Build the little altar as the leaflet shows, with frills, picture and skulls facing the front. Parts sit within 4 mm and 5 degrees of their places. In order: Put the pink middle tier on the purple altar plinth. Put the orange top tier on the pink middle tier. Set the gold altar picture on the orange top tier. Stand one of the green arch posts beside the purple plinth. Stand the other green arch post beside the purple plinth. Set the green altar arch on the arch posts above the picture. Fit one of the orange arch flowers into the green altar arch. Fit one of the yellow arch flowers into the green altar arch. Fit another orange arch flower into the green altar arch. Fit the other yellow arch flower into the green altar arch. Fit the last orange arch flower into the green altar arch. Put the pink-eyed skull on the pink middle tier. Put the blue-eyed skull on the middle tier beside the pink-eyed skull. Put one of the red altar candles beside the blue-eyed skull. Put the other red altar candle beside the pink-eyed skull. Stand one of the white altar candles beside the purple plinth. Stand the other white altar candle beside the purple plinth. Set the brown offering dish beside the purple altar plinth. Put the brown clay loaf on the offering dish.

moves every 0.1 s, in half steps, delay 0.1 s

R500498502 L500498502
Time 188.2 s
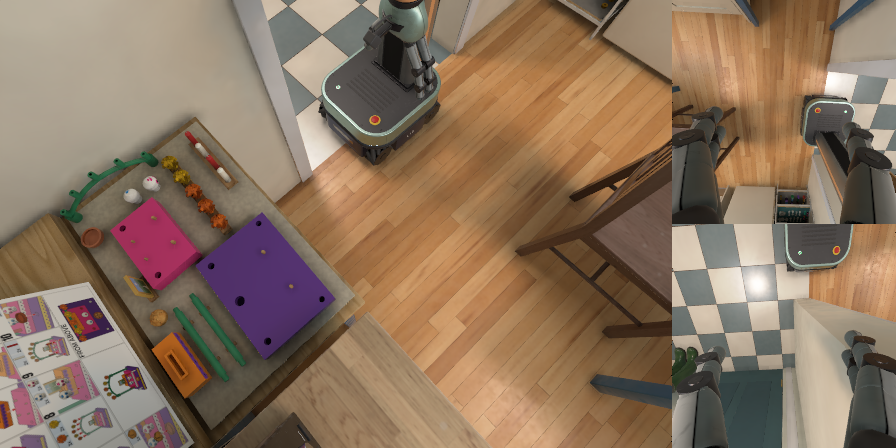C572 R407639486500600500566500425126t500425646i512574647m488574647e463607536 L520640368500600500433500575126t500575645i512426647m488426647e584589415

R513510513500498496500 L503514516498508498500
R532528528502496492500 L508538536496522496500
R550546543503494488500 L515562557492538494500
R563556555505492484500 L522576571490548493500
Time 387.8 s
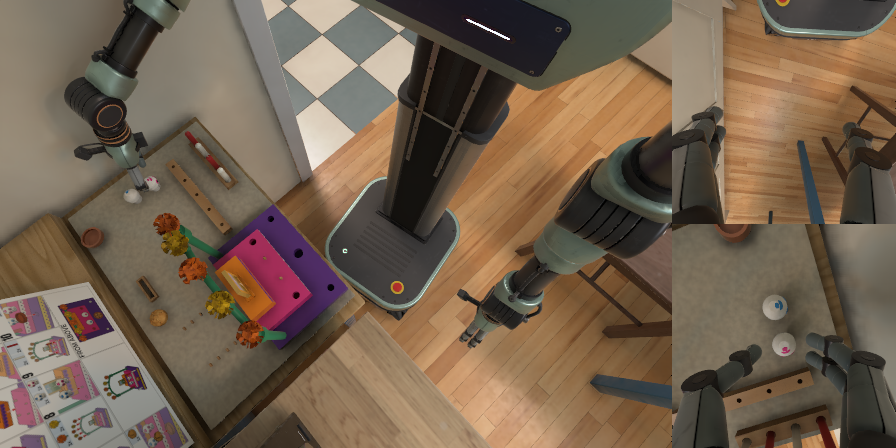C572 R375684335477597488456500590048t500467645i512532646m488532647e440592392 L579742259512599496560496580126t500575645i512426647m488426647e578608284

R502540500
R500532500
R502522500
R502512500
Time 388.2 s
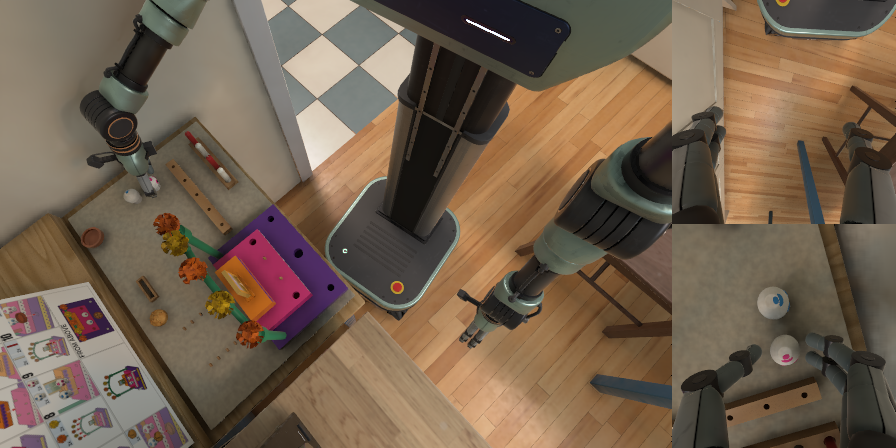C572 R375692335477597488456500590048t500467645i512532646m488532647e442596386 L579742258512599496560496580126t500575645i512426647m488426647e578608284

hold
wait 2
Rt500504501i500496501m500495500
hold
Rt500505500i500495500m500495500
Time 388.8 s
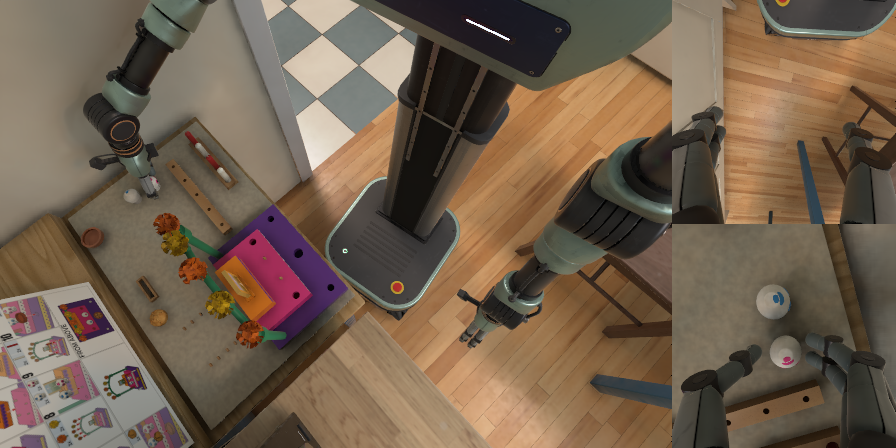C572 R375693335477597488456500590046t500467645i512531646m488531647e442596385 L579742258512599496560496580126t500575645i512426647m488426647e578608284

Rt500506500i500494500m500495500
Rt500506500i500494500m500495500
Rt500505500i500495500m500495500
Rt500506500i500494500m500495500
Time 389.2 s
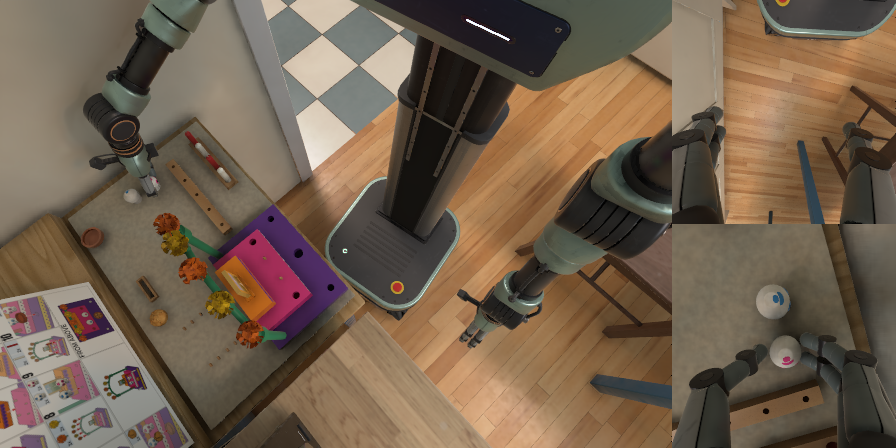C572 R375693335477597488456500590033t500474646i512525647m488525647e442596385 L579742258512599496560496580126t500575645i512426647m488426647e578608284

Rt500506500i500494500m500495500
Rt500501500i500498500m500499500
Rt500504499i500497499m500497499
Rt500507497i500495498m500494498
Rt500508497
R502492500t500509497i500494498m500493498
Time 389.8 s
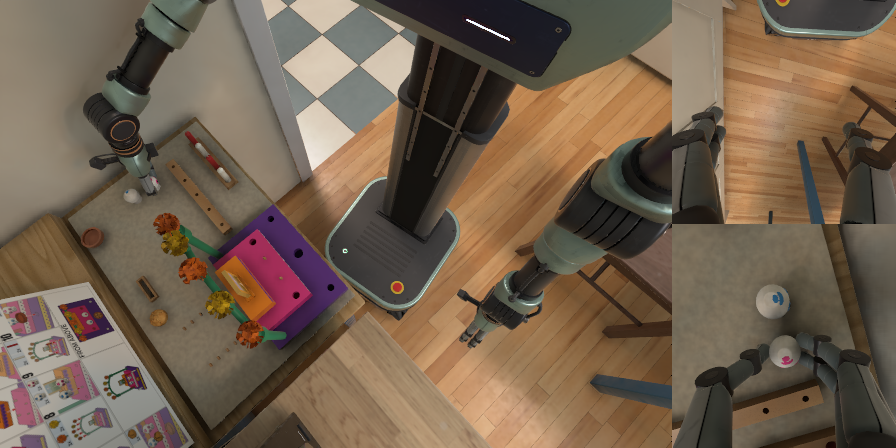C572 R375693335477597488456500590027t500477646i512521647m488522647e442596385 L579742258512599496560496580126t500575645i512426647m488426647e578608284

R502484500
R510472501500504502500
R524464503500508502500
R550458503500518504500
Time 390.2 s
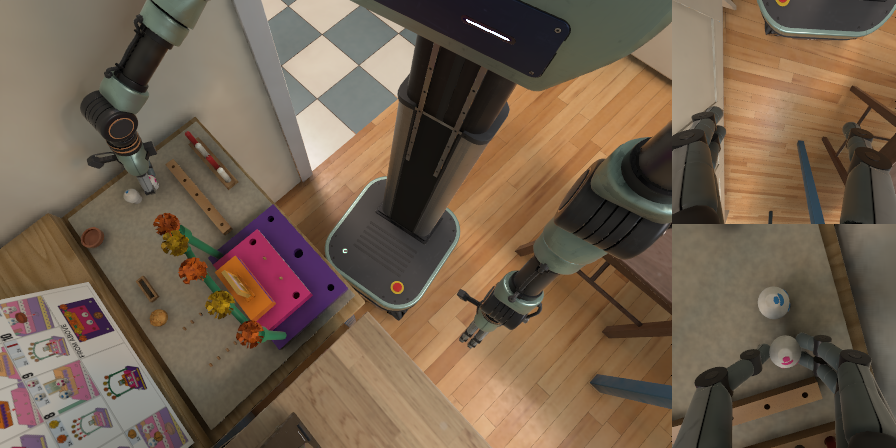C572 R375690335477597489457500590026t500478646i512521647m488522647e442595387 L579742258512599496560496580126t500575645i512426647m488426647e578608284

R580460504500530504500
R602464503500538506500
R610464502500542506500
R610464502500542506500
